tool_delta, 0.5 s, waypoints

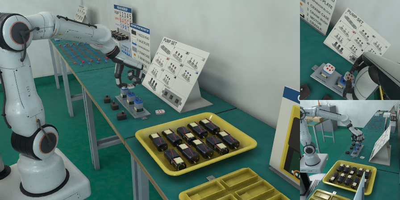R -104 485 1202, 0 100 -1, 90 1 44, 13, tips 25 42 154, 25 90 156, 9 64 89, -14 60 80, -31 59 72. Base. Camera 585, -1 42 91, 100 2 0

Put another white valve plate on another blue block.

R499500510499499501487t501512495i502489495m500499500r500500500l501500501 B500500500
